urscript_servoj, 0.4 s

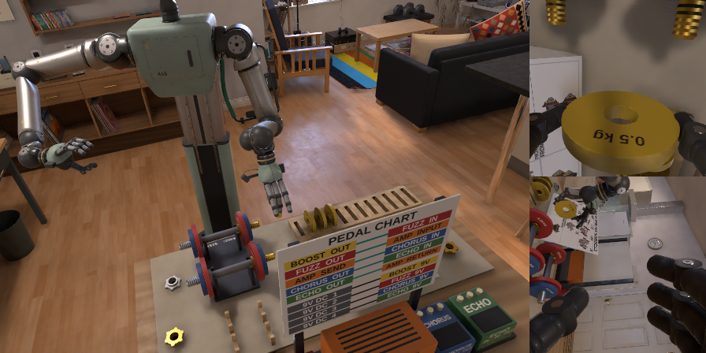R joints 36 85 -75 103 17 65 66, 440 -276 370, 18 98 4, -1 -4 100, 45, tips 0 -32 145, 23 31 146, 0 31 146, -23 31 147. L joints 5 18 -9 114 50 -99 -18, 526 340 190, 36 12 -92, -87 -30 -38, 78, tips 0 51 145, 23 -80 144, 0 -45 146, -23 -79 145. Torso joints 922. Base. Camera 1453 372 980, -81 -5 -59, -1 100 -8
servoj([0.6232, 1.4922, -1.3131, 1.7976, 0.3015, 1.1312, 1.1511]) # right
rq_move(164) # right
set_thumb([0.000, -0.032, 0.145]) # right
set_index([0.023, 0.031, 0.146]) # right
set_middle([0.000, 0.031, 0.146]) # right
set_ring([-0.023, 0.031, 0.147]) # right
servoj([0.0830, 0.3057, -0.1627, 1.9861, 0.8803, -1.7281, -0.3178]) # left
rq_move(98) # left
set_thumb([0.000, 0.051, 0.145]) # left
set_index([0.023, -0.080, 0.144]) # left
set_middle([0.000, -0.045, 0.146]) # left
set_ring([-0.023, -0.079, 0.145]) # left
set_torso([0.922])
set_base([0.000, 0.000, 0.0000])

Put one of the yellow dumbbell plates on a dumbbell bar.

servoj([0.6230, 1.4918, -1.3132, 1.7961, 0.3024, 1.1319, 1.1515]) # right
rq_move(163) # right
servoj([0.2498, 0.3805, -0.4890, 1.9575, 0.8958, -1.6659, -0.0328]) # left
rq_move(128) # left
set_thumb([0.000, 0.020, 0.141]) # left
set_index([0.023, -0.077, 0.145]) # left
set_middle([0.000, -0.003, 0.135]) # left
set_ring([-0.023, -0.078, 0.146]) # left
set_base([0.000, 0.000, -0.0003])
